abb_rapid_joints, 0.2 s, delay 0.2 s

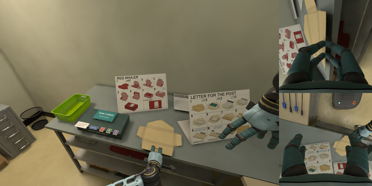R joints 152 83 -130 120 -73 105 127, 362 -351 1102, 0 0 -100, 0 100 0, 112, tips 19 -66 131, 19 66 131, -19 66 131, -19 -66 131. L joints 28 7 -73 93 -20 -66 66, 482 -97 825, 79 -23 -57, -55 16 -82, 0, tips 19 6 131, 19 -7 131, -19 -7 130, -19 6 131. Torso joints 704. Base. Head -1 32. Camera 142 -3 1426, 84 -1 -53, -1 -100 0
T_ROB_R: MoveAbsJ [152.2,82.6,-129.9,120.2,-72.6,105.4,127.3], vmax, fine, tool0;
T_ROB_R: g_MoveTo 111.7;
T_ROB_R: Set_thumb [18.6,-65.8,131.2];
T_ROB_R: Set_index [18.6,65.7,131.2];
T_ROB_R: Set_middle [-18.6,65.7,131.2];
T_ROB_R: Set_ring [-18.6,-65.7,131.2];
T_ROB_L: MoveAbsJ [27.9,7.0,-73.1,92.9,-20.0,-66.5,66.1], vmax, fine, tool0;
T_ROB_L: g_MoveTo 0.0;
T_ROB_L: Set_thumb [18.6,5.8,130.8];
T_ROB_L: Set_index [18.6,-6.5,131.0];
T_ROB_L: Set_middle [-18.6,-6.5,130.4];
T_ROB_L: Set_ring [-18.6,5.7,131.0];
Set_torso [704.0];
Set_base [0.0,0.0,0.0];
Set_head [-0.5,32.2];

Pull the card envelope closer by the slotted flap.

T_ROB_R: MoveAbsJ [152.1,82.4,-129.9,120.2,-72.6,105.3,127.4], vmax, fine, tool0;
T_ROB_L: MoveAbsJ [26.7,3.7,-74.1,91.4,-22.6,-69.1,67.4], vmax, fine, tool0;
T_ROB_L: Set_thumb [18.6,-6.6,124.8];
T_ROB_L: Set_index [18.6,13.1,120.6];
T_ROB_L: Set_middle [-18.6,10.4,121.5];
T_ROB_L: Set_ring [-18.6,-12.4,120.9];
